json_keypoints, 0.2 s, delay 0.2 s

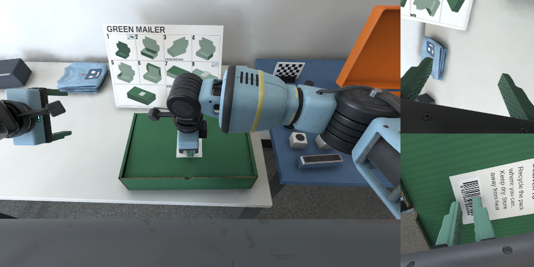R 440 30 890, 0 1 -100, 100 3 0, 16. L 480 351 998, 71 -1 -71, -71 1 -71, 90. Base. Head 0 54. Camera 146 0 1377, 58 0 -81, 0 -100 0
{"right": {"points": [439.6, 28.7, 1010.3, 421.6, 29.4, 890.3, 457.6, 30.3, 890.3]}, "left": {"points": [394.9, 352.0, 1082.8, 441.2, 351.8, 959.1, 518.8, 350.8, 1037.2]}, "base": [0.0, 0.0, 0.000], "head": [0.001, 0.947]}

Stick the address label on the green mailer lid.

{"right": {"points": [440.2, 1.4, 1056.9, 411.0, 7.4, 936.7, 472.2, 7.5, 937.4]}, "left": {"points": [394.9, 352.0, 1083.0, 441.2, 351.7, 959.4, 518.8, 350.7, 1037.5]}, "base": [0.1, 0.2, 0.000], "head": [0.001, 0.944]}
